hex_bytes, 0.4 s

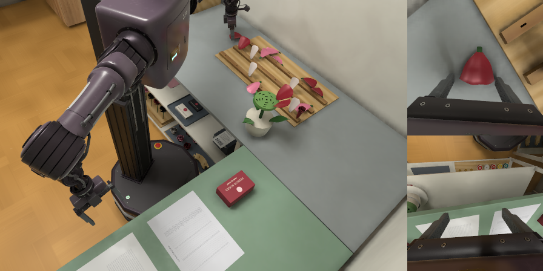R -253 991 393, 39 91 -15, 71 -19 68, 110. L 251 1049 1511, 19 98 -1, -3 0 -100, 85. Base. Camera 1822, 6 81 59, 100 -8 0

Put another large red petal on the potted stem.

7FC7FE8048008008000008008108608008008003A2800800800
